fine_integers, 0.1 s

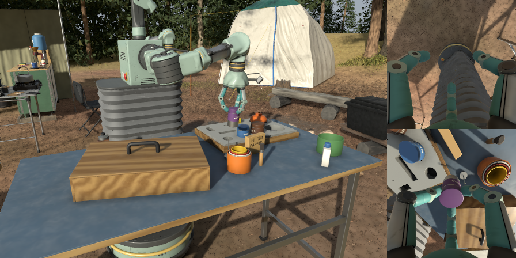R 256 -541 197, 1 8 -100, -80 -60 -5, 38, tips 0 -28 146, 23 13 146, -23 13 145. L 303 385 241, 0 1 -100, 96 -28 0, 85, tips 0 51 147, 44 -26 146, -44 -25 147. Base. Camera -294 -1436 462, 37 87 -32, 92 -39 -2
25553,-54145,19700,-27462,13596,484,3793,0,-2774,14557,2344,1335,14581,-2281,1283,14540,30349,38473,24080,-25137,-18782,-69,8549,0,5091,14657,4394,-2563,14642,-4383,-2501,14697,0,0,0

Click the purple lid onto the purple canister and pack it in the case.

27572,-47994,19073,-27767,12268,699,2286,0,-880,13762,116,-39,13383,-71,29,13430,30337,38484,24049,-25138,-18784,-74,8606,0,5140,14656,4422,-2587,14643,-4416,-2509,14698,-4,-14,4
